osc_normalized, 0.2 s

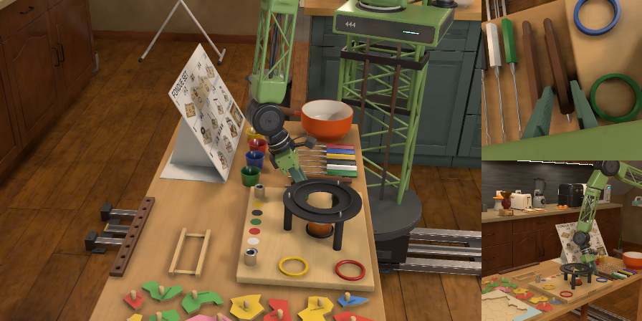R 804 27 10, -19 44 -88, 92 40 0, 31. Base. Camera 2158 504 885, -78 -39 -49, -45 89 0

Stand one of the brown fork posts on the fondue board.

[-0.002, 0.008, -0.013, 0.000, 0.000, 0.000, 0.40, 0.000, 0.000, 0.000]
